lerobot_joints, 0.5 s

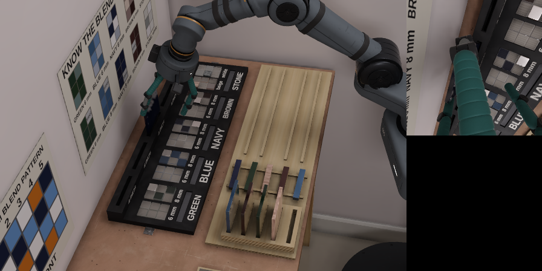R joints 45 -38 44 70 -19 52 27, 724 -194 119, 35 -10 -93, -67 -72 -17, 117. Torso joints 748. Base. Camera 562 1156 1309, 3 -71 -70, -100 2 -6
{"j1.pos": 44.6, "j2.pos": -37.9, "j3.pos": 44.1, "j4.pos": 70.1, "j5.pos": -18.8, "j6.pos": 52.4, "j7.pos": 27.3, "grip.pos": 91, "t1.pos": 748.4, "forward.pos": 0.0, "left.pos": 0.0, "turn_left.pos": 0.0}

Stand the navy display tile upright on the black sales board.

{"j1.pos": 45.5, "j2.pos": -39.3, "j3.pos": 44.7, "j4.pos": 72.2, "j5.pos": -18.8, "j6.pos": 48.4, "j7.pos": 29.8, "grip.pos": 87, "t1.pos": 748.5, "forward.pos": 0.0, "left.pos": 0.1, "turn_left.pos": 0.0}
